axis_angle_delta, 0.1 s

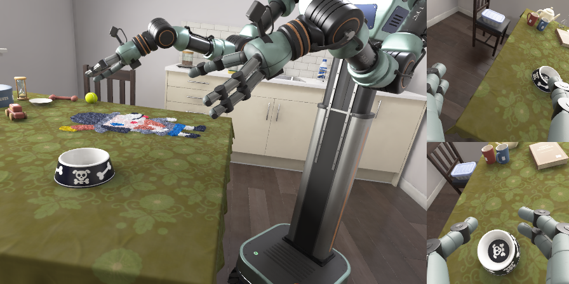R 779 -353 295, 77 -30 -56, -47 -86 -19, 52, tips 0 -35 146, 12 34 147, -12 34 147. L 755 135 348, 73 -43 -52, -40 -90 19, 126, tips 0 75 145, 12 -74 147, -12 -74 147. Camera 1040 491 417, -63 -70 -34, -77 64 10

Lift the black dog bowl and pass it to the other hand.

right position: 0.0 0.0 -2.6; gripper: 5.2; thumb: 0.0 0.0 0.0; index: 0.0 0.0 0.0; middle: 0.0 0.0 0.0
left position: 0.0 0.0 -2.6; rotation: 0.65 -0.61 0.45 0.1
